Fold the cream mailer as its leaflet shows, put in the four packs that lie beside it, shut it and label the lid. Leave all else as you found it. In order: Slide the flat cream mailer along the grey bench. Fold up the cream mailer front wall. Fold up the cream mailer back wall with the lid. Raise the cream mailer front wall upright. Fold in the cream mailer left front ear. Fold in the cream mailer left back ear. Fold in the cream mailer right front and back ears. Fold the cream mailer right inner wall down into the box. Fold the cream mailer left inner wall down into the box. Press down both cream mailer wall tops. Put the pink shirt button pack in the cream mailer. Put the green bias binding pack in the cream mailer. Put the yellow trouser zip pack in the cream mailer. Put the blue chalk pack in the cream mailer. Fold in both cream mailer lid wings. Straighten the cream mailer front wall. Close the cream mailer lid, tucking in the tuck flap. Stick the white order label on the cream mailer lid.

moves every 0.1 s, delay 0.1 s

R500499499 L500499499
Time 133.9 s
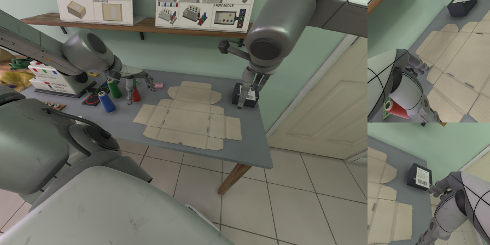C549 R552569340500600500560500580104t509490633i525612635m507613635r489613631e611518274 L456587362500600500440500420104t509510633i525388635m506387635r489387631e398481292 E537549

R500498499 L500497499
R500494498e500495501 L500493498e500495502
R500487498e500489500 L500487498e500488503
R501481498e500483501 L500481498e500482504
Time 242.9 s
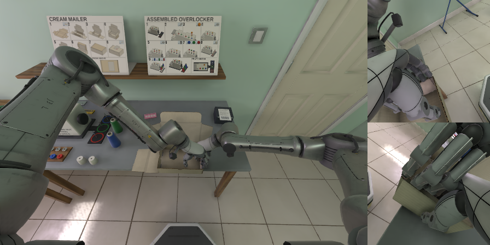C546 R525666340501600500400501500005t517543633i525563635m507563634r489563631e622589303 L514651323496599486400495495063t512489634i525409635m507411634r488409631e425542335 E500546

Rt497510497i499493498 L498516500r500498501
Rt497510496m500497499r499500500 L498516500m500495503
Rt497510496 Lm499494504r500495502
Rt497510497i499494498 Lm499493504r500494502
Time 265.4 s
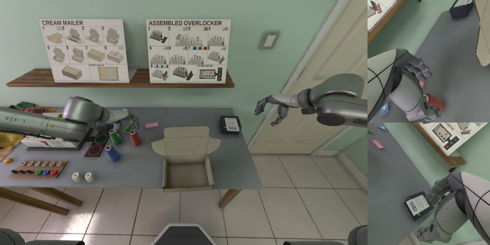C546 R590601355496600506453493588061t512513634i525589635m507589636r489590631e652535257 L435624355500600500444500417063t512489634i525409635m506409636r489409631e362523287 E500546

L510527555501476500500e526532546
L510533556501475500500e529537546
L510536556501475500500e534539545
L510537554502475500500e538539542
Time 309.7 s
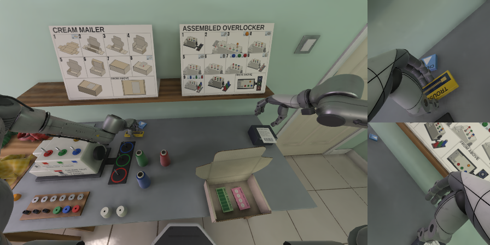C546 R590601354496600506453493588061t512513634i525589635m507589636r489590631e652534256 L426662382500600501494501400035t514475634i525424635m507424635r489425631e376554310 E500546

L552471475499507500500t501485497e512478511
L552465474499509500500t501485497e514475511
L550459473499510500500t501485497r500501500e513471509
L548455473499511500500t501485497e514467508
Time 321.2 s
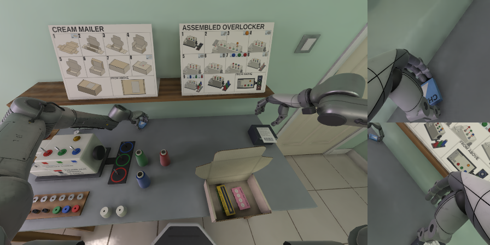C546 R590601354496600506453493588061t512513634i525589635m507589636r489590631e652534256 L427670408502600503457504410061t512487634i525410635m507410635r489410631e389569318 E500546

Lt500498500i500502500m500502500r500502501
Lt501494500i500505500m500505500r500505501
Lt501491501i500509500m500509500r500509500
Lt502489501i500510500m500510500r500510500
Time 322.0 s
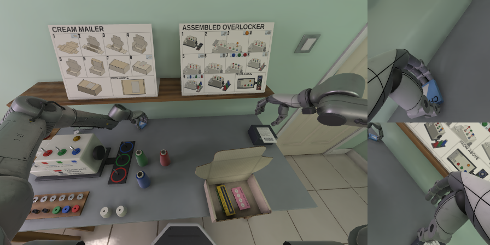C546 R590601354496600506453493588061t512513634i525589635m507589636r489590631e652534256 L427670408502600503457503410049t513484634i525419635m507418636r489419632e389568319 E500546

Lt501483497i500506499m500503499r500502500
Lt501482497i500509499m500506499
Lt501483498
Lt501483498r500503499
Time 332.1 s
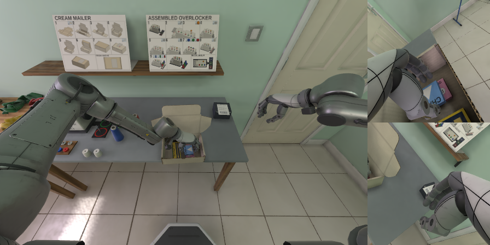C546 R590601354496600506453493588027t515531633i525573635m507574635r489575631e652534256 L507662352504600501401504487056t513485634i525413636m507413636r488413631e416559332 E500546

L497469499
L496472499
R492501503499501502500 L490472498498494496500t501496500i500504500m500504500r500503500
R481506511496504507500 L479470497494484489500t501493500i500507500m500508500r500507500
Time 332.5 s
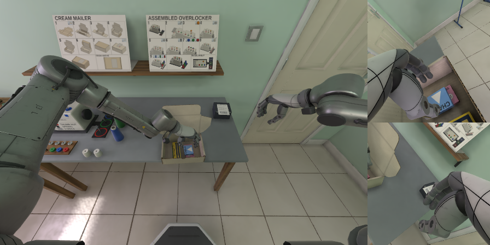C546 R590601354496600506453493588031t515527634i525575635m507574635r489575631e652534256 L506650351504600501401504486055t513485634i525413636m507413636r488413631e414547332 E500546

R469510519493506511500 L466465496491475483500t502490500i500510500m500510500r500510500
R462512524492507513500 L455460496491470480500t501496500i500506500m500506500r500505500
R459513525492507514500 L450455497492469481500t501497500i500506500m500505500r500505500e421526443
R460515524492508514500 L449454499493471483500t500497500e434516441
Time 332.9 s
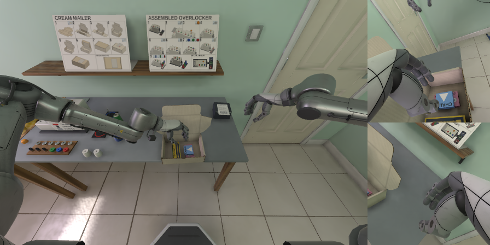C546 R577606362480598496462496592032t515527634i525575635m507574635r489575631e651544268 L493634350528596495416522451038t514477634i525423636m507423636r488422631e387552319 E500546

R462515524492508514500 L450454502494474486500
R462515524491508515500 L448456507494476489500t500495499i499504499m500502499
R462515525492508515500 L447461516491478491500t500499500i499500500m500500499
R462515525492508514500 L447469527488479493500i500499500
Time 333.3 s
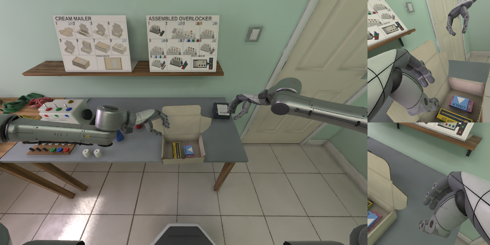C546 R560612373459590487473502596032t515527634i525575635m507574635r489575631e645557284 L473615352546589501445529422030t515473634i525427635m507426635r488425631e363554295 E500546

R465515523493508513500 L452484537483478495500m500499500
R469513520494507512500 L460502543478476495500
R478510513495505509500 L470516542476475494500
R490504506 L480525536478475493500
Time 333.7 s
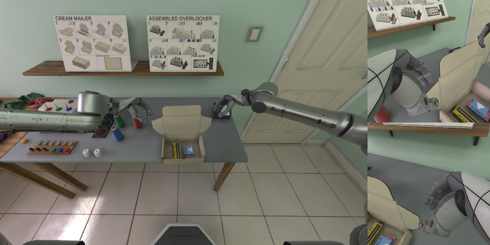C546 R545618382442579482481508598032t515527634i525575635m507574635r489575631e636569295 L455612368555583494476509403032t515474634i525426636m507425635r488425631e360541289 E500546

R498500500 L489522524484481495500e513504519
Re500498502 L495512510493490498500e508503512
Le503502505
hold
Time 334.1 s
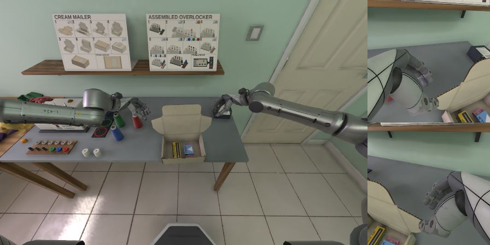C546 R543618382440578482482509598032t515527634i525575635m507574635r489575631e634570296 L450618376562578491497491400032t515474634i525425636m507425635r488425631e364539295 E500546

hold
hold
hold
L501499499
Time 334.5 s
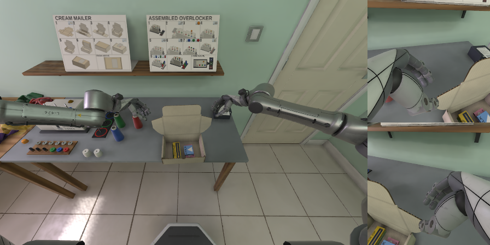C546 R543619383440578482482509598032t515527634i525575635m507574635r489575631e634570297 L451618376562578492497491400032t515474634i525425636m507425635r488425631e364540295 E500546

R501498500 L502499499
hold
L501499499
hold
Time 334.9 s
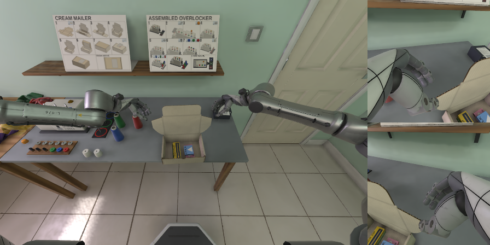C546 R544618383440578482482509598032t515527634i525575635m507574635r489575631e634570297 L451618376562578492497492400032t515474634i525425636m507425635r488425631e364540295 E500546

hold
R490511496 L510511497
R482522493 L519522496500499500500
R478528492 L522528496
R481524494 L519524497
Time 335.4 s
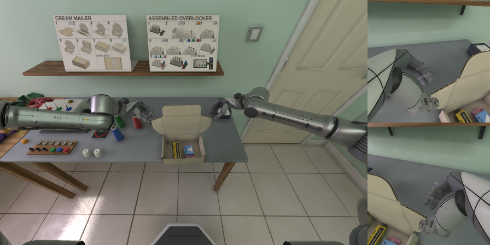C546 R538626381440578482482509598032t515527634i525575635m507574635r489575631e632576298 L457626376562578492498491400032t515474634i525425636m507425635r488425631e366550298 E500546

R488514495 L512514496
R496504497 L505504497
hold
Rt500502500i500499500m500498500r500498500 Lt500498500i500502500m500501500r500501500
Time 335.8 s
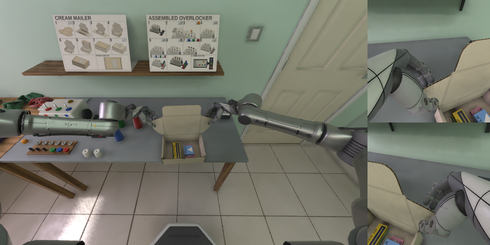C546 R535630380440578482482509598032t515527634i525575635m507574635r489575631e630580298 L460630375562578492498491400032t515474634i525425636m507425635r488425631e367555299 E500546

Rt501505500i500496500m500495500r500495500 Lt501495500i500505500m500504500r500505500
Rm500495500 Li500505500
Rt501504500i500496500m500495500r500495500 Lt501496500i500506500m500504500r500505500
Rt500503500i500496500m500495500r500495500 Lt501496500i500506500m500504500r500505500
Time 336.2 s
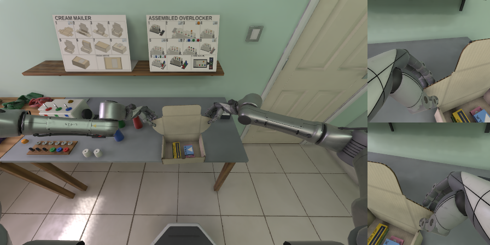C546 R535630380440578482482509598023t515531634i525571635m507570635r489571631e630580298 L460630375562578492498491400023t515469634i525430636m507429635r488429631e366555299 E500546

Rt500503500i500496500m500495500r500495500 Li500506500m500504500r500505500
Rt500503500i500496500m500495500r500495500 Lt501497500i500506499m500504500r500505500
Rt500503500i500496500m500495500r500495500 Lt501497500i500506499m500504500r500505500
Rt501503500i500496500m500495500r500495500 Lt501496500i500505500m500504500r500505500
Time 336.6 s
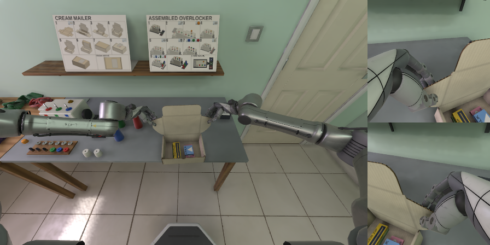C546 R535630380440578482482509598014t516535634i525567635m507564635r489565631e630580298 L460630375562578492498491400014t516465634i525438635m507434635r488435631e366555299 E500546

Rt501503500i500496500m500495500r500495500 Lm500504500r500505500
Rt501503500i500496500m500494500r500495500 Lt501496500i500504500m500504500r500505500
Rt501503500i500495500r500495500 Lt501496500i500505500m500504500r500505500
Rt501503500i500495500 Li500501500m500504500r500504500
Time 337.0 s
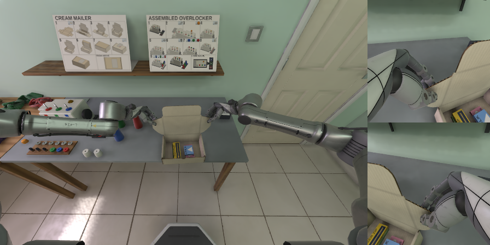C546 R535630380440578482482509598004t517539634i525561635m507556636r489558631e630580298 L460630375562578492498491400004t517461634i525442636m507439635r488442631e366555299 E500546

Rt500502500i500495500 Lt500501500m500505500
Rt500501500i499498500r500498500 Lm500505500
Rt501515495i498493497m499494497r500496500 Lt501492498i498507498m500501499r500503500
Rt503530487i497486493m499490495 Lt503476491i497515494m499504497r500503500
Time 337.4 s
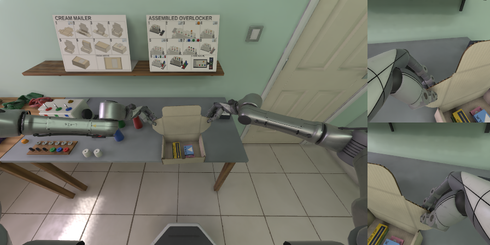C546 R535630380440578482482509598000t517540634i525557635m506556636r489555632e630580298 L460630375562578492498491400001t517461634i525443636m507444635r488445631e366555299 E500546

Rt505539479i496480489m499487492 Lt505463482i495522490m499508495r500503500
Rt505537480i496481490r500493496 Lt505462479i495524487m499510494r501507497
Rt505537480i495481490m499486493r500492496 Lt505462480i494524488r501508496
Rt504537480 Lt504463480
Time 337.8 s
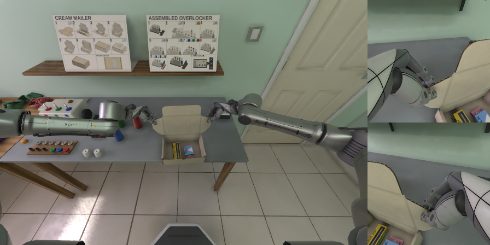C546 R535630380440578482482509598000t517542633i525556634m507555635r489553631e630580298 L460630375562578492498491400000t517457634i524444636m506444634r489447632e366555299 E500546

Rt504537480r500495497 Lt504463479i495525487m500509495
Rt504538479r500496498 Lt504463479
Rt505538479 Lt504463479
Rt505538479 Lt504463480m500509496
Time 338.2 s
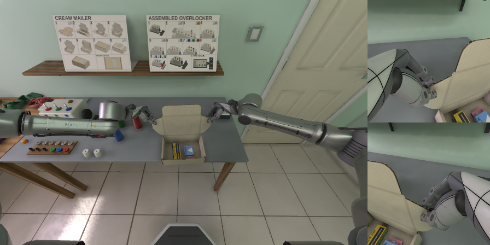C546 R535630380440578482483509598000t517542634i526555634m509554636r488552630e630580298 L460630375562578492498492400000t517457633i525444636m506444634r489447631e366555299 E500546

Rt505538479m496486492 Lt504463480
R499499495499507499500t505538479 L501499495499494501500t504463480
R499499487498520498500t505538480 L502499488497481502500t504463480m499508495e498515496
R498498483498528497500t505538480 L503498484497474503500t504463480e499518497
R497497485499526498500t505538480 L504497485499475502500t504463480e503516502
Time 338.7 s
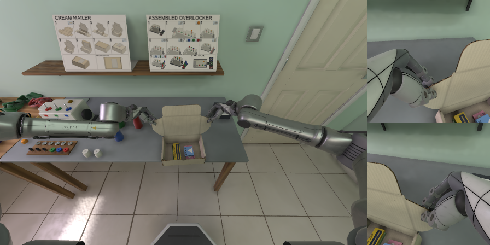C546 R535630377440580491501511599000t517542634i526555634m509555636r488552631e631587294 L460630372561579501515489402000t517457634i525444636m507444634r489446632e365560297 E500546

R496498489500522498500t505538479 L505498489500479502500t504463480e508517507
R495500491500520498500t505538479i494482491m497485491 L506500492499480502500t504463480e511516511
R494498491500522499500t505538479 L508499491499479502500t504463480m499508496e516516516
R492497488499526499500t505537479 L511497488498475502500t504463480e523516523
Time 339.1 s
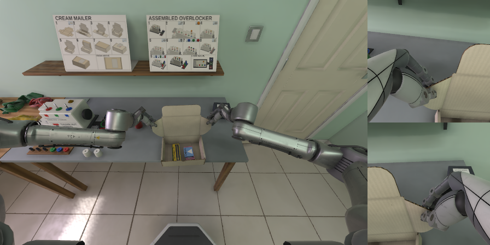C546 R534629375443582508529511595000t517542634i526555634m508555636r488552631e628595293 L461629370556581516542489410000t517457633i525444636m507444634r489446632e367564299 E500546

R489495487498527499500t505537480i495481490m500486492 L514495488498474501500t504463480e529520526
R488494490498522499500t504537480 L515494492498478500500t503463480e528524522
R488495497498517500500t504537480 L514495501498484500500t503463480e525525517
R489497507498513500500t504537479i495479489 L513496512498489500500t503463480e524524514
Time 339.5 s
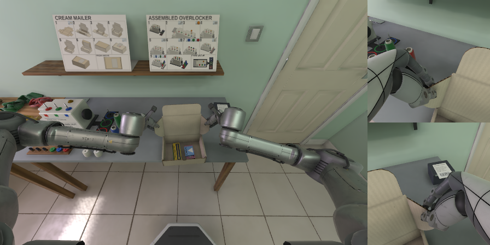C546 R532627372450583526560511579000t517542633i525556635m504554635r488551630e617603297 L464627367546583532570488429000t517457633i525444636m507444634r489447631e376571307 E500546

R490498518498511500500t504537480r500499500 L512498524498493500500t503463480e523518514
R490498527498511500500t504537480 L513498534499495499500t503463480r500504498e524509516
R490499530499512501500t504537480i495477488 L513499538499495499500t503463480i494527486e525503518
R488500528499512501500t503537480i495478489 L514499535499494499500t503463480e528502519
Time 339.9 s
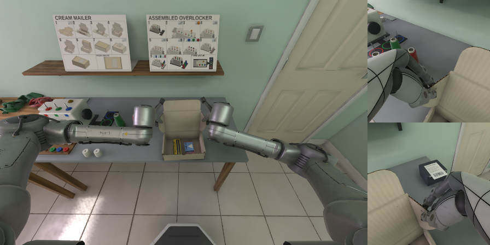C546 R529627380457584533576514564000t517542633i525558635m504553635r489549630e604605306 L468627378541584536579486441000t517457633i525442636m507445634r489450630e387578314 E500546

R486501520499512501500t503537480m502488493r500497499 L516500525499492499500t503463480i494527487r500501499e529504518
R483501509499513501500t503537480 L519500512500489499500t503463480m499507497
R484504495506511501500t503537480 L518504495506490499500t503463480e523523505
R488510478519505501500t505537479i496476488 L514510478519496499500t505462479i494528486m499509495e510549485
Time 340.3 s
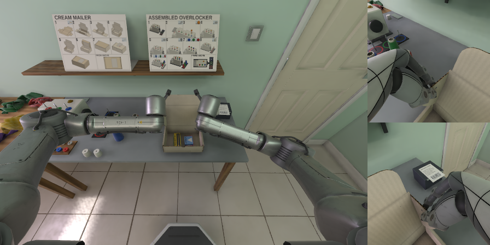C546 R526627388463584540586515549000t517542633i524559636m503554635r488547629e595606311 L471627387536584540586485452000t517457633i525440637m507444634r489451629e395580318 E500546

R491517467529499502500t505537479e511536463 L511517467530501498500t505463479e501569465
R492523464533496502500t505537479e508549447 L510523464533503498500t505463479e500576453
R492528468529496501500t505537479e500553440 L509528467530504499500t505463479e503569450
R492532472522496501500t505537479e495546442 L508531472523504499500t505463479e504558452
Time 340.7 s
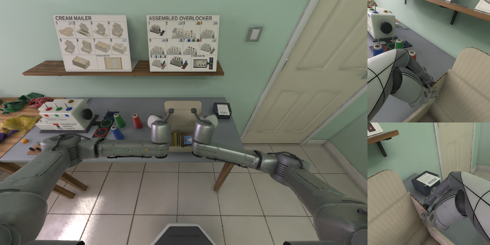C546 R526632378467561572589495545000t517543633i524560636m503554635r488547629e596625293 L472633377533561572590504456000t518456633i525439637m507443634r489451629e397610303 E500546

R492534476516496501500t505537479e494537447 L509534476516504499500t505463480e506547455
R492536480510496501500t505537480e492530451 L509536479511504499500t505463479e507540457
R492531485506496501500t505537480e492522462 L508530484506504500500t505463479e506529466
R493518492t505537480e496510481 L507518492502504500500t505464479e503514482
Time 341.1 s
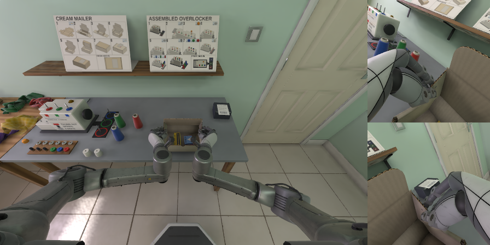C546 R525642370467544583589486543000t517543633i525561636m503555636r488546629e593636277 L473642369533544584589514458000t518456633i525438637m507442635r489451629e399624289 E500546

R493508498t505536480e499502495 Lt505464479
Rt505536480 Lt505464479
Rt505536480 Lt505464479
Rt505536480 Lt505464479
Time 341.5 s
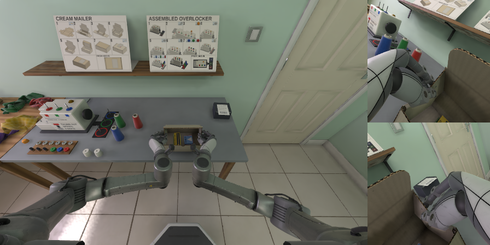C546 R525646367467541585589485542000t517544633i525562636m503555636r488546629e592639271 L473646367533541585589515458000t518456633i525438637m507442635r489451629e400628284 E500546

Rt505536480 Lt505464479
R495503500t504531484i496477490m503489494 L505502500t502478491i497518494m499506497
R498504500t503525489i497480492m503490495r500501501 L501502500t500498500i500502500m500501500e496501496
R499504500t502521491i497482493m502491495r500502501 L498502500t500501500i500499500m500499500r500499500e495501493
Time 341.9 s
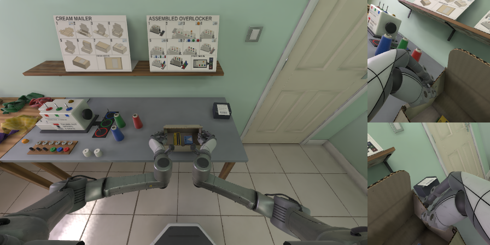C546 R525646367467541585589485542000t517544633i526562636m503555636r488546629e592639271 L473646367533541585589515458000t518456633i525438638m507442635r489451629e400628284 E500546

Rt502519492i496486495m500490495
R498501499499497499500t502518493i496488496m500491495 Lt500500499i500498500m500499500r500498500
Rt502516494i496489496m500492496 Lt500500499i500496500m500498500r500498500
Rt502515494i497489496r500501500 L502500490t500503499i500492500m500495500r500495500e500506490
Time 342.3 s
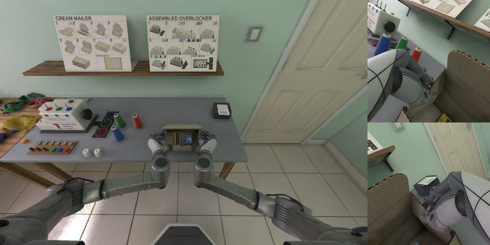C546 R525647367465541584589485544000t517542634i526561636m506556636r488548630e593639270 L472647367535542584588515456004t517459634i525436638m507441635r489450629e398629281 E500546

Ri498490496 L501500470t499508500i499495496m500492500r500490501e502519466
Rt503514495i499491497 L500500462t498512501i499489495m500490500r500485502e503523456
Rm500494497 L500499475t498510501i500483495m499491500e503514472
Li501489498r500488502
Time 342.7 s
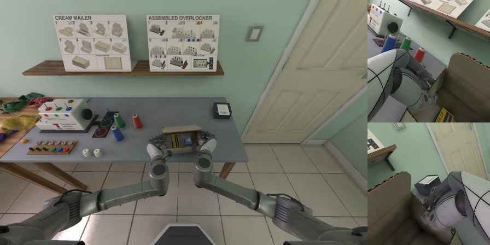C546 R525647367464542583588485545000t517542634i525560635m506555636r488549630e594638271 L472647356536543583588514455022t516468634i524428635m507431635r489437630e399635268 E500546

Lt500502500i501501501r500492501
Rt503513495i498493498 Li500509501
Rt503513495 Li500508501
Rt504513495 L500499498
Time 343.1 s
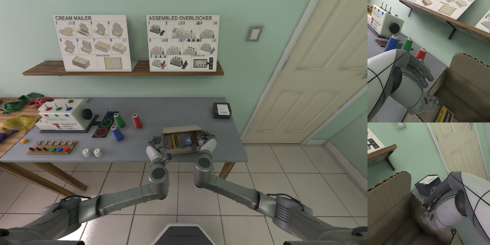C546 R525647367464542583588485546000t517542634i525559636m506555636r488549630e594638271 L472647356536543583588515455029t515471634i525425635m506427635r489428631e399635268 E500546

Rt504514495
Rt504514495
Rt504513495
Rt504513495
Rt504513495
Rt504513496 L498499499499501500500t500502500i500498500m500498500r499497500
Rt505513496 L489494500494510498500t499505500i500494500m500495500r499494500e474487493
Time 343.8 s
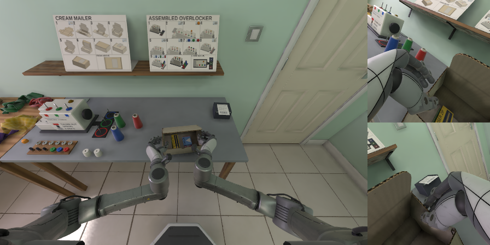C546 R525647367464542583588485546000t517542634i525559636m506555636r488549630e594638271 L472647355536543583588515455028t515471634i525427635m506427635r489427631e399635268 E500546

Rt505514495i500494498 L478489501487520495500t499509500i500491500m500491500r500491500e444467493
Rt505514495 L472487503483527493500t498510500i500490500m500490500r500490500e427445499
Rt505514495 L473488505482530493500t498511500i500489500m500489500r500489500e427429506
Rt505514495 L476489509481531493500t498511500i500489500m500489500r500489500e436420512
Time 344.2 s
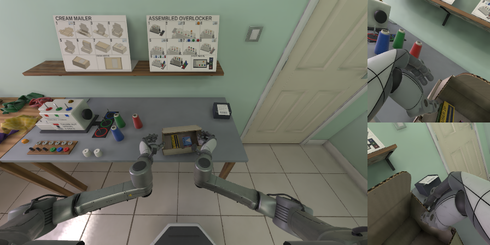C546 R525647367464542583588485546000t517542634i526560636m506555636r488549630e594638271 L465644356560553560571498430048t513481634i525417635m506417635r489417631e374616267 E500546

Rt506514495r500501501 L479490510481530493500t498511500i500489500m500489500r500489500e450416518
Rt506514495 L482490513481528493500t498511500i500489500m500489500r500489500
R501500499t506514495 L485490515482527494500t499509500i500491500m500491500r500491500
Rt506514495r500499500 L489491516485523495500
